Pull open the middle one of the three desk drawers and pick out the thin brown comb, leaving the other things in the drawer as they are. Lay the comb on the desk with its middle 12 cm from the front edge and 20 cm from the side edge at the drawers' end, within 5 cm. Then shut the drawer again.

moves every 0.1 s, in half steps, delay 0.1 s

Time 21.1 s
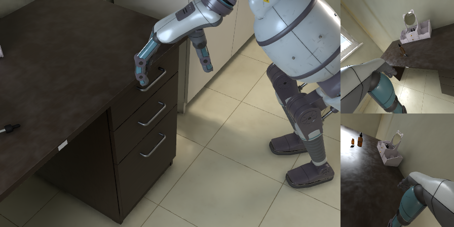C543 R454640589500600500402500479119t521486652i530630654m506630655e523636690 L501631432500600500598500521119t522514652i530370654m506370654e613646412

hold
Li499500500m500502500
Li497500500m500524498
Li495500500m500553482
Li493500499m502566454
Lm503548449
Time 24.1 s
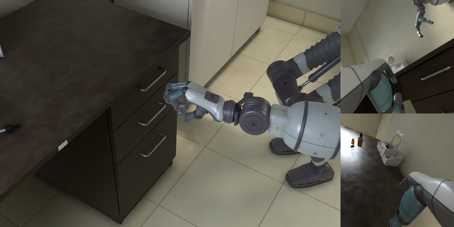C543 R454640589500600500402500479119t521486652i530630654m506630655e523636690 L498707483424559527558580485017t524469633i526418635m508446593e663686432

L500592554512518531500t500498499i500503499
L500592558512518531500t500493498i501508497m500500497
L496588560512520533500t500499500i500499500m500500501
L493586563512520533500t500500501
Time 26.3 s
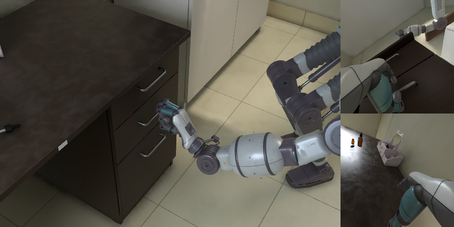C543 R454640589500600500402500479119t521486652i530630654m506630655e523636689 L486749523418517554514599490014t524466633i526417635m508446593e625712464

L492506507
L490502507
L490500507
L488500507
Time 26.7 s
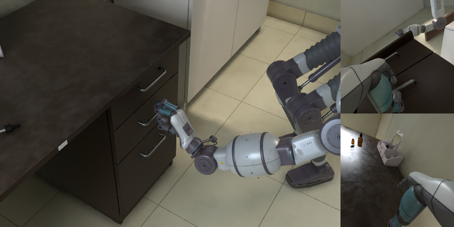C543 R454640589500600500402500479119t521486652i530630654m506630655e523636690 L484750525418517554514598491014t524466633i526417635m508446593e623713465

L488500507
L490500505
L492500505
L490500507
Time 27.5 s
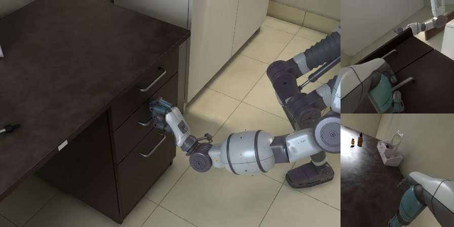C543 R454640589500600500402500479119t521486652i530630654m506630655e523636690 L480750527418517554515598491014t524466633i526417635m508446593e619713468

L500500500
Lm500499500
hold
hold
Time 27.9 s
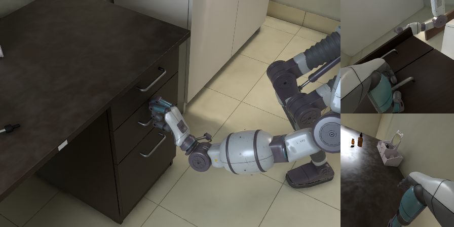C543 R454640589500600500402500479119t521486652i530630654m506630655e523636690 L480750527418517554515598491014t524466633i526417635m508445593e619713468

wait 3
L498500502
L496500504t500498500i500502500
Lt500495500i501505500
L496502502
L496502502i500504501
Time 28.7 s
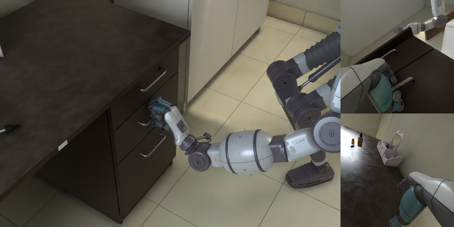C543 R454640589500600500402500479119t521486652i530630654m506630655e523636690 L479750528418517554514599491009t524462633i527422635m508445593e619713468

Li500504501
Lt500499500i500504501
Lt500498500i501504501
Lt500497500i501505500
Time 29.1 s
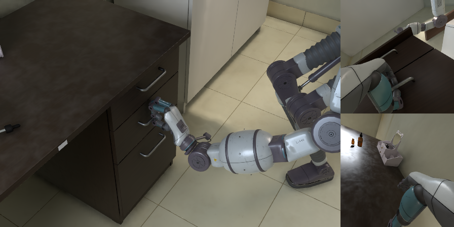C543 R454640589500600500402500479119t521486652i530630654m506630655e523636690 L479750528418517554514599491004t524461633i527426635m508445593e619713468

Lt500496500i500504500
Lt500496500i500505500
Lt500496500i500504501
Lt500496500i500504501
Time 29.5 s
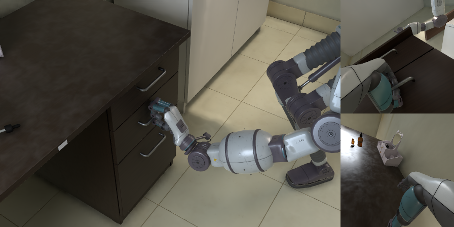C543 R454640589500600500402500479119t521486652i530630654m506630655e523636690 L479750528418517554514598491000t524456634i527432635m508445593e619713468

Lt500496500
Lt500495499
Lt500495499i500501500
Lt500499499
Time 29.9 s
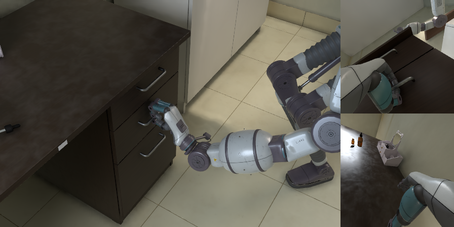C543 R454640589500600500402500479119t521486652i530630654m506630655e523636690 L479750528418517554515598491000t524452634i528434636m508445593e619713468

Lt501494497i501506497m500501498
Lt502488493i503511493m500501496
Lt502484491i503514491
Lm500500496
Li497510494m500500496
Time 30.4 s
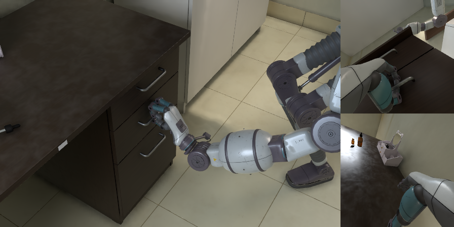C543 R454640589500600500402500479119t521486652i530630654m506630655e523636690 L479750528418517554514598490000t524450632i531438634m508445591e619713468

Lt503486493i501510494
Lt503487494m501500496
Lt503489495i501508495m501500496
L506500494
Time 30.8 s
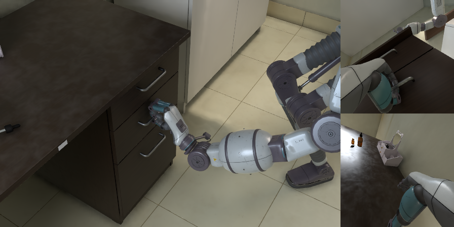C543 R454640589500600500402500479119t521486652i530630654m506630655e523636690 L479750528418517554514598490000t523451633i528437634m509444586e619713468

L515500489t503490495i501507496m500500497
L529500480t502493496i498504497m500501498
L546500471t501495498i497501499m500501500
L563498459t502494497i500504498m500501502
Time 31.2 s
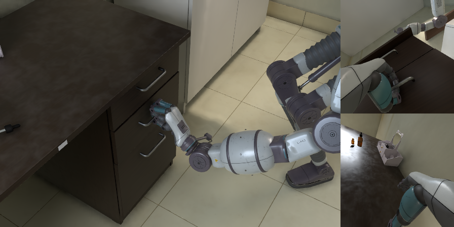C543 R454640589500600500402501479119t521486652i530630654m506630655e523636690 L482751526418517554515598490000t523451634i528436635m509445583e623713466

L576498448t502492495i501506496
L590500439t502494496i501504498
L599498435t501495497i500502499m500500502
L605498430t501495496i500503498m500500502
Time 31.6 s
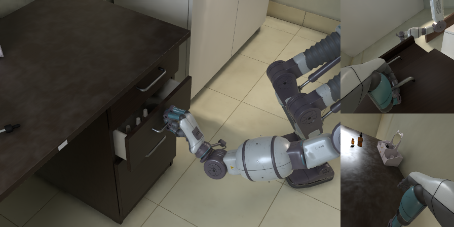C543 R454640589500600500402501479119t521486652i530630654m506630655e523636690 L497751516418518554515598490000t523451635i528436635m509445585e638709457

L607498428t501496496i500501498m500500502
L607498430m500500502
L605498430t501492495i501504497
L603498430t503485490i503511493m500500499
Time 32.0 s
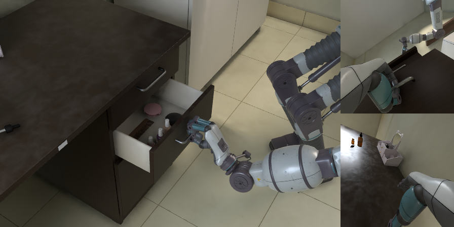C543 R454640589500600500402500479119t521486652i530630654m506630655e523636690 L518751503418518554515598490000t523452635i528435635m509446587e654702447

L601498432m500500496
L594498437t502491494i502505497
L582498444
L567496455t502491493i502505496
